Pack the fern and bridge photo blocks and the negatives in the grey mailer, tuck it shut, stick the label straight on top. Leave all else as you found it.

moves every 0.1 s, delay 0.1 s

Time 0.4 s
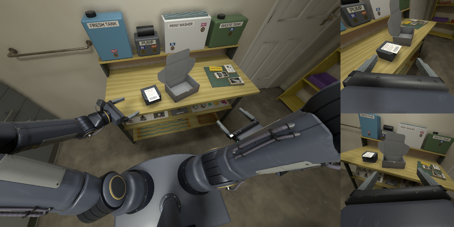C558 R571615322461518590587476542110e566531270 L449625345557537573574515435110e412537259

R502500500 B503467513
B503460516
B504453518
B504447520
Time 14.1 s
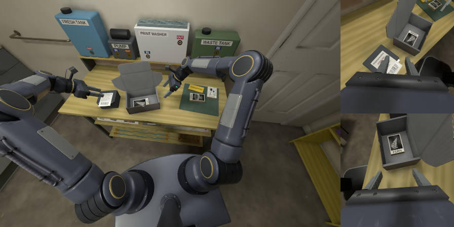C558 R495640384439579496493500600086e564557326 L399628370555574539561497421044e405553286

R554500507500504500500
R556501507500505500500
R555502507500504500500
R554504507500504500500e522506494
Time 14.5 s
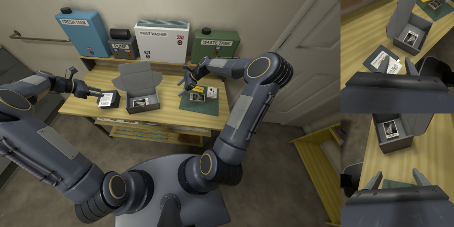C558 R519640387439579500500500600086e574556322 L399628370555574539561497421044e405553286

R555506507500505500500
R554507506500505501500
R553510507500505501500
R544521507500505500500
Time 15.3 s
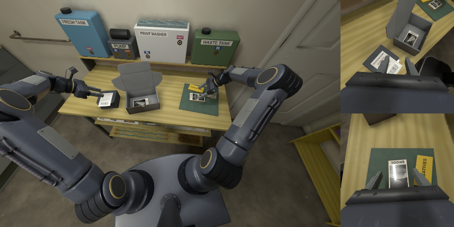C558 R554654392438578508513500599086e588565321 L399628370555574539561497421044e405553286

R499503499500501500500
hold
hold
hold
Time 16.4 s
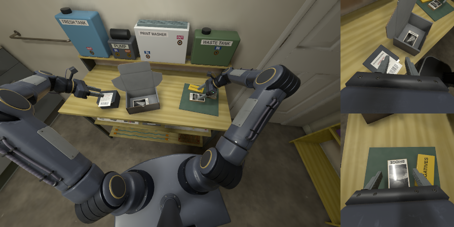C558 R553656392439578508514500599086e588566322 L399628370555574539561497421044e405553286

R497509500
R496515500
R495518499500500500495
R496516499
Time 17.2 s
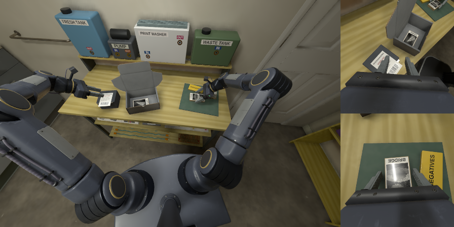C558 R551666393439578508514500599086e589571326 L399628370555574539561497421044e405553286

R500499499500500500478
hold
hold
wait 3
R500492500
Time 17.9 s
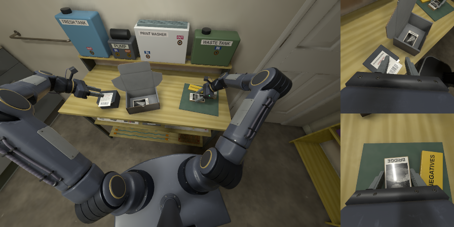C558 R551666393439578508514500599070e589571326 L399628370555574539561497421044e405553286

R498482499
R493469498501499500500
R485461496500498500500
R473461494500497500500e489480490
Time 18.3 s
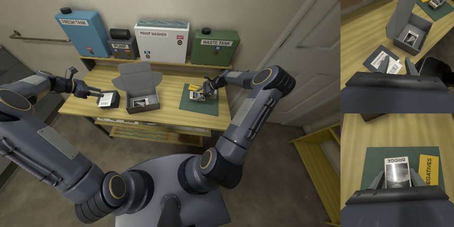C558 R550659393439578508513500599070e587567323 L399628370555574539561497421044e405553286

R462470492500496500500e487483493
R454480491500496500500e485487498
R451487490500495500500
R450492490500495500500
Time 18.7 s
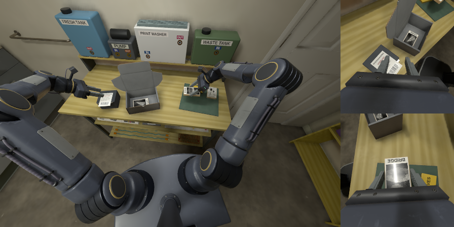C558 R535646390439579505508500600070e582559320 L399628370555574539561497421044e405553286

R449493490500495500500
R449494490500495501500
R450495491500495501500
R448496491500495500500
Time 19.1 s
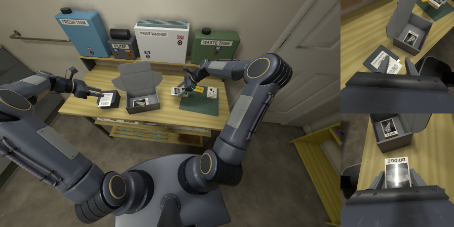C558 R513643386438579500501500600070e574557323 L399628370555574539561497421044e405553286

R448497493501495500500
R448499493500495500500
R451500494500496500500
R449501494500496501500
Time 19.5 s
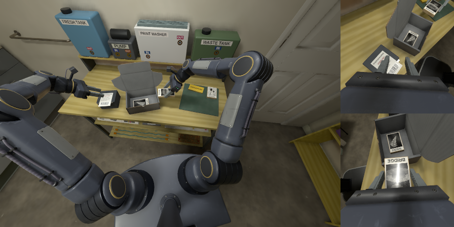C558 R491642383439579496493500600070e563558327 L399628370555574539561497421044e405553286

R450501494500495501500e472512514
R448501494500495500500e469514513
R449502495501495500500
R452502495501495500500
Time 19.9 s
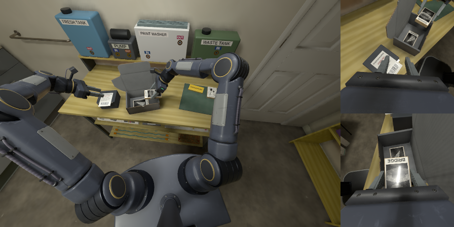C558 R468643381439579491486501599070e550562333 L399628370555574539561497421044e405553286

R455501495500496501500
R465500496500497501500
R478500497
R490499498
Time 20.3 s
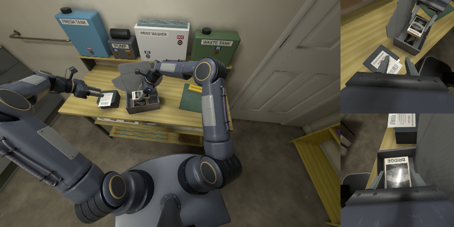C558 R450644380439579487480500598070e537567336 L400628370555574539561497421044e405552286

hold
hold
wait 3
R502499499
R503499499
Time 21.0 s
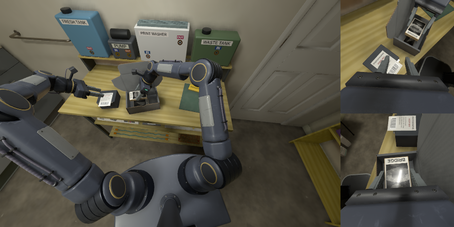C558 R447644379439578487479500598070e534568336 L400628370555574539561497421044e405552286

hold
hold
hold
R501506499
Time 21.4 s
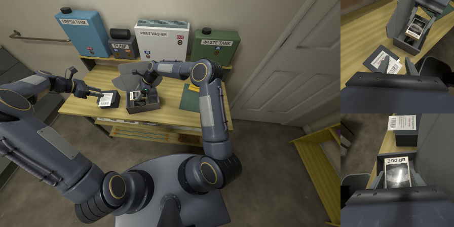C558 R447644379439578487479500598070e535568336 L400628370555574539561497421044e405553286

R500514499
R501526499
R501532499
R501530500
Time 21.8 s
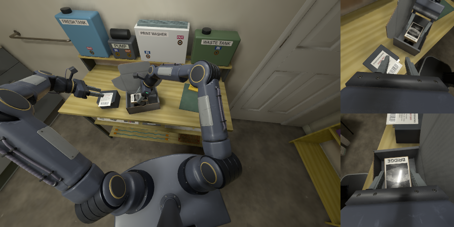C558 R447652379439578487479500598070e534571338 L400628370555574539561497421044e405552286

R501523499
R501515499
R501511499500500500513
R501505500
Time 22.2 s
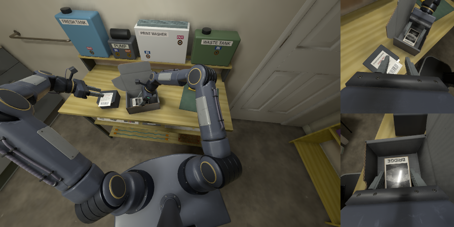C558 R447662379439578487479500598070e533576341 L400628370555574539561497421044e405552286

hold
hold
hold
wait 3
R501492499
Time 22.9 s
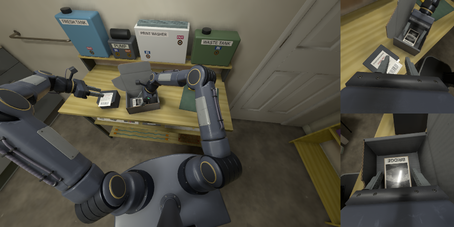C558 R447663379439578487479500598083e533577341 L400628370555574539561497421044e405552286

R501482499
R502468499
R505457500
R516456500500502500500
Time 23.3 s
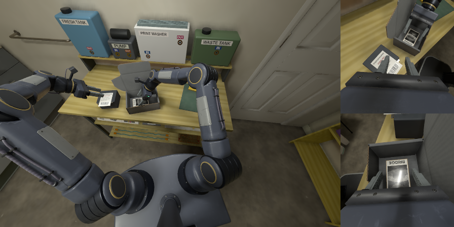C558 R447655379439578487479500598083e534573339 L400628370555574539561497421044e405552286

R529462502500504500500
R542476503500505500500e534479489
R549490503500506500500
R552497505500507500500
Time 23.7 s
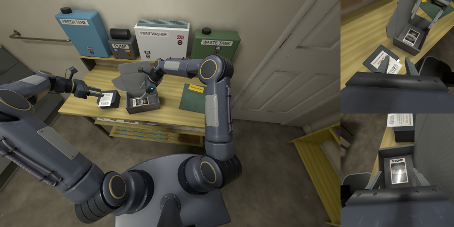C558 R458640380439579490484500599083e543562333 L400628370555574539561497421044e405553286

R553499507500507501500
R551499511500506501500
R551499515500507500500
R550499518500507500500
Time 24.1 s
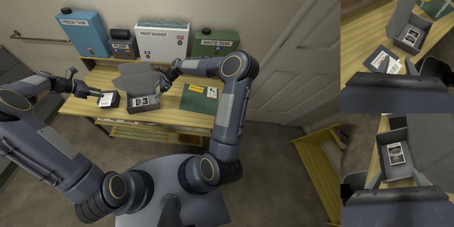C558 R480640384437578497494499600083e558558329 L399628370555574539561497421044e405553286

R549499519500507500500
R548499519500506500500
R549499519500507500500
R550501520500507500500e520508499
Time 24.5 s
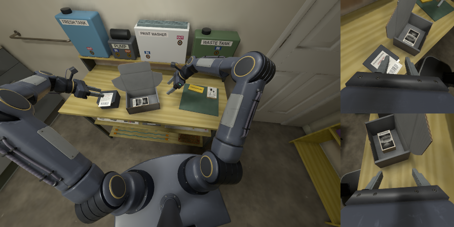C558 R501640392437578503505500600083e567558326 L399628370555574539561497421044e405553286

R548501520500507500500
R548503520500507500500
R548503519500507500500
R549505519500507500500
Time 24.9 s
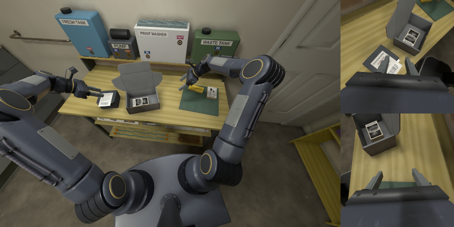C558 R522640400438578510515500599083e575561326 L399628370555574539561497421044e405553286

R547506519500506501500
R547508520500507501500
R546511519501508500500
R539520518501508500500
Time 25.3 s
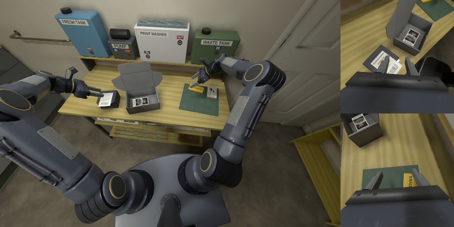C558 R543643409438577516525500597083e581567328 L399628370555574539561497421044e405553286

R528529515500508500500
R513528509500506500500
R503520504500504500500
R498509501
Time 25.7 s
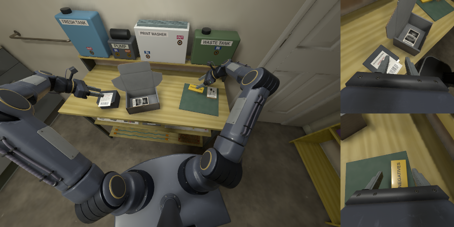C558 R555654415440577522535500594083e584575331 L399628370555574539561497421044e405553286

hold
R500499499
hold
hold
hold
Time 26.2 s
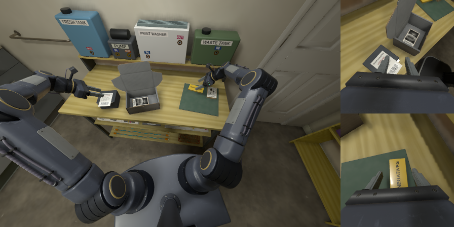C558 R555656416441577523537500593083e584576332 L399628370555574539561497421044e405553286

R499499499
hold
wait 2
R498503499
R497508500
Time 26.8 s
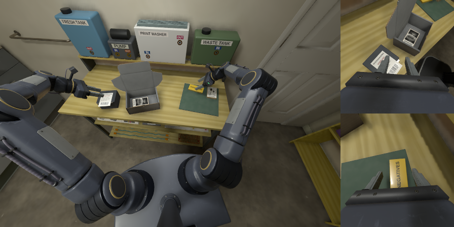C558 R555657416441577523537500593083e584576332 L399628370555574539561497421044e405553286

R496514501
R495518502500500500487
R496516501
R497511500
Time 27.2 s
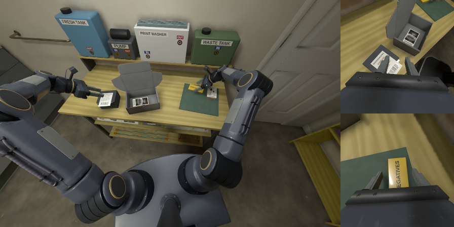C558 R553663417441577523537500593083e584580334 L399628370555574539561497421044e405553286

R499504499
R500501499
hold
R500499500501500500484
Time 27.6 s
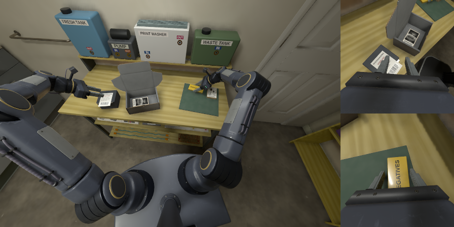C558 R552665417441577523537500593070e584581335 L399628370555574539561497421044e405553286

hold
R500499499
hold
R500499499500500500494
hold
R500499499
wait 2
R500491499
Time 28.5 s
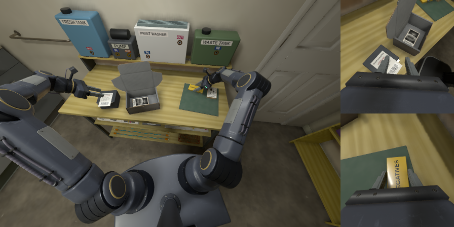C558 R552665417441577524537500593059e584581335 L399628370555574539561497421044e405553286

R499480498
R492466495500499500500
R484459490500497500500e496476489
R472462483500495500500
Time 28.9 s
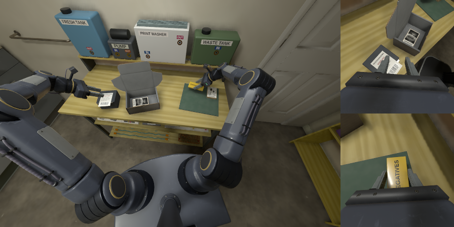C558 R550655416440577523536500593059e583576332 L399628370555574539561497421044e405553286

R463472476500494500500
R455482473500492500500
R452489471499492500500
R452493471499492500500
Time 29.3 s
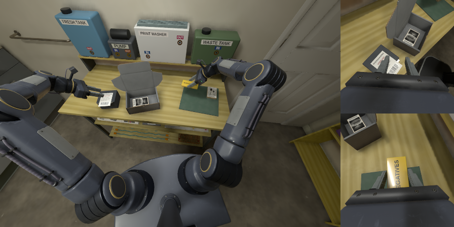C558 R534645406439577517526499596059e579565327 L399628370555574539561497421044e405553286

R453494471500492500500
R451494472500491500500
R451495474500491500500
R449496476500491500500
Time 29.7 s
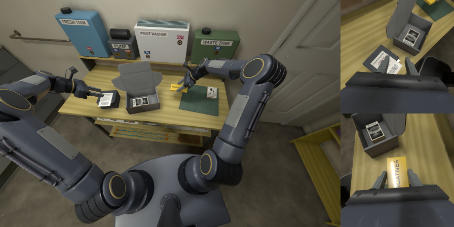C558 R513642395437577509514500599059e573559325 L399628370555574539561497421044e405553286

R449497479500492501500
R449499483500492501500
R448500485500492500500e477507513
R446501487500492500500
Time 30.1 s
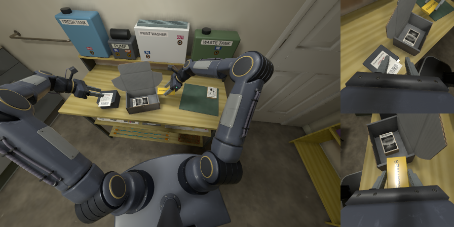C558 R490642387436577501502500600059e565557327 L399628370555574539561497421044e405553286

R447501490500492500500
R448502491500492500500
R447501491501492501500
R447502490501492501500
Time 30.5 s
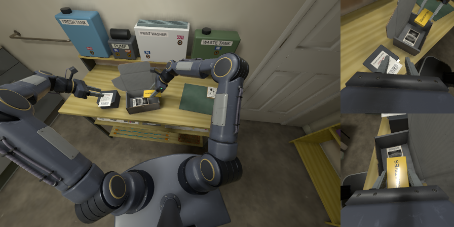C558 R467643383437577493490500599059e552561333 L399628370555574539561497421044e405553286

R451502491500492500500
R463501493500494500500
R476500495500497501500
R489499497500499501500
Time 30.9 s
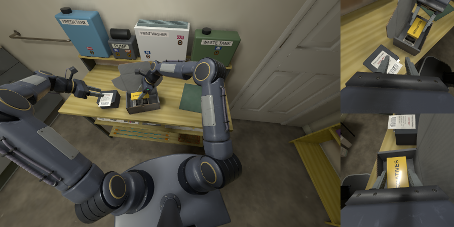C558 R449644380438577487480500598059e538567336 L400628370555574539561497421044e405552286

hold
hold
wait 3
R502499500
hold
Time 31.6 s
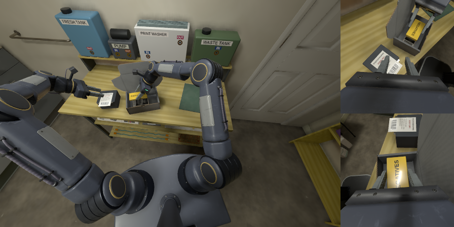C558 R447644379437577486479500598059e535568336 L400628370555574539561497421044e405553286

R502499500
hold
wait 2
R501505499
R501511499
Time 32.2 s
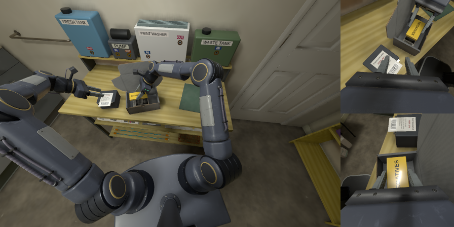C558 R447644379437577487479500598059e536568336 L400628370555574539561497421044e405553286

R501520499
R501526499
R501525499
R501517499
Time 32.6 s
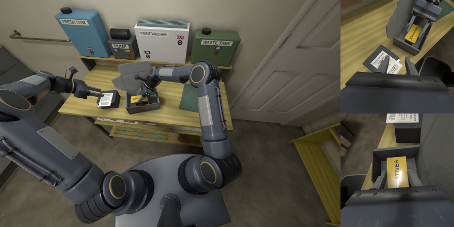C558 R447654379437577486479500598059e535572339 L400628370555574539561497421044e405553286

R501512499
R501509499501500500513
R501505499
R501501500
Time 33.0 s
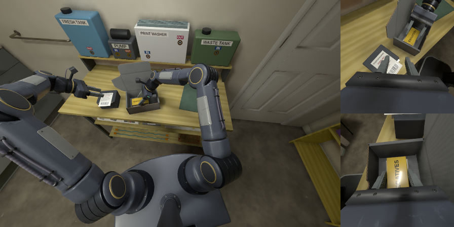C558 R447659379437577487479500598059e534575340 L400628370555574539561497421044e405553286

hold
hold
R501499499500500500500
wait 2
R500490500 L502499503500501500500
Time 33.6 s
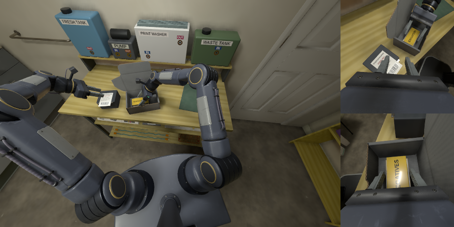C558 R447659379438577487479500598072e534576340 L400628370555574539561497421044e405553286

R501480500 L503500508500503500500
R504466500 L504501511500504500500
R510457500500501501472e513480491 L505501512500503500500
R523458503499503502500 L505501512500503500500
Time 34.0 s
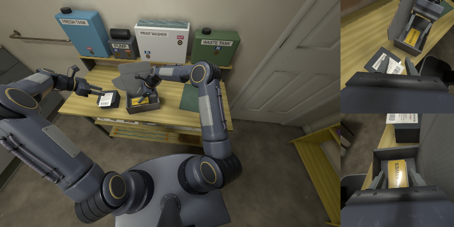C558 R448649380437577487479500598072e535571338 L400628373557574537557496418044e405555289

R537464506499504503500 L505501512500504500500
R545476508499505503500 L504501512500504500500
R550483510499506503500 L504501512501503500500
R551488511498506504500 L504501511501503500500
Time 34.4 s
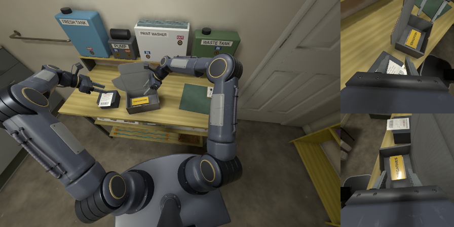C558 R464636383434574491486500599051e548562333 L402629379559574533553496415044e405560294

R550488514499506504500 L503501512500503500500
R547488522499507504500 L503501512500504500500
R541489531499507504500 L504501512500504500500
R532491539498507504500 L503501511500503500500
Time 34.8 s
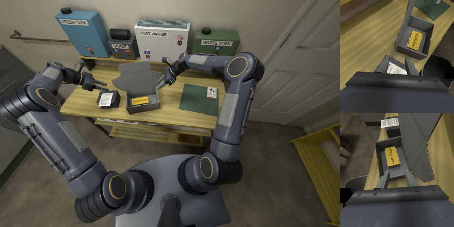C558 R484631391429570496496501600044e562560330 L403630384561573530548496412044e404565300

R524492542498506504500 L503501509500502500500
R514495533499504503500 L502500505
R508497523500503501500
R503498510
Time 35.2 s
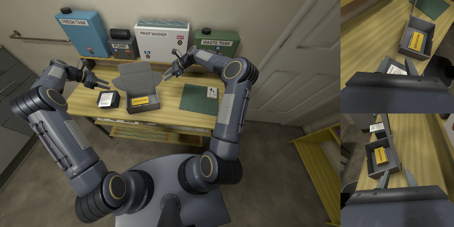C558 R493629406425566500504504600044e564567334 L404631388561574529546496411044e405570303

hold
R500499499
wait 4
R499499499
hold
hold
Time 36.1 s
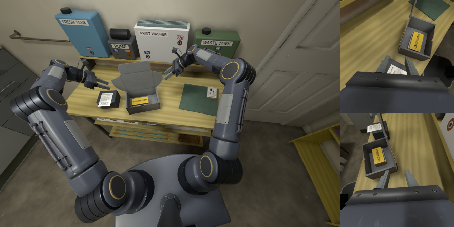C558 R493628408425567501505503600044e563568336 L404631388561574529546496411044e405570303

hold
R496499497 L506499500
R490500495 L512500500
R483500493 L518499501
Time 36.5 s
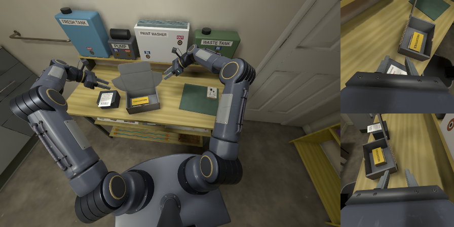C558 R493628408425567501505503600044e562568336 L405631388561574529546496411044e405570303

R480499493 L522499502
R482499493 L521499502
R487500495 L515500501
R493499497 L507499500
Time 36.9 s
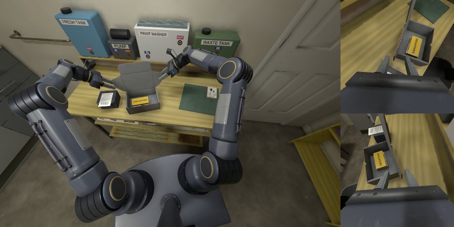C558 R485628405425567501504503600044e559567335 L413631389561574529546496411044e408566303

L503499499
hold
R501499499500500501460 L501499499500500500460
R501499499500500501460 L500499499500500500460
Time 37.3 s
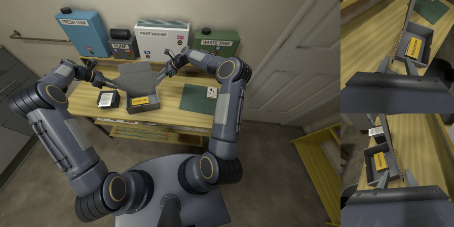C558 R483628405425567501505503600044e558567335 L415631389561574529546496411044e409565303

R500500499500500500460 L500499499501500500460
hold
R500499499500500500464 L500499499500500500464
hold
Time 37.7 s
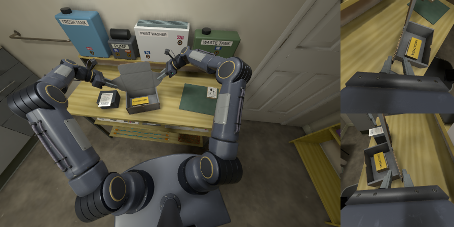C558 R483629405425566501504504600021e558567336 L415631389561573529546497411021e409565303

R501499499
L500500499500500501500
hold
hold
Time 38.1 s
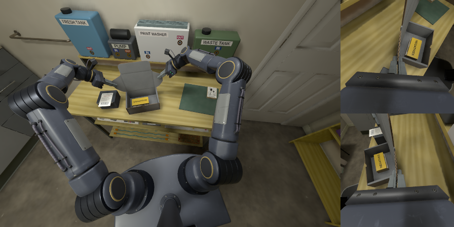C558 R483628405425566501504504600003e558567336 L415631389562573529546497411002e409565303

hold
hold
R502500498501504500500 L500500497500497501500
R502500497501507500500 L501500496501493501500
R502500494502512500500e510486488 L503500493502488501500
